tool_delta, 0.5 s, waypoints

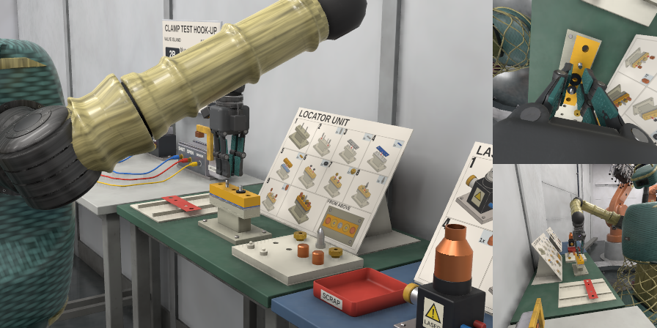R -39 365 1639, -1 100 -1, 85 1 53, 19. Camera 520, 0 21 98, 100 0 0

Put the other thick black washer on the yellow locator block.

R518505509499501500492
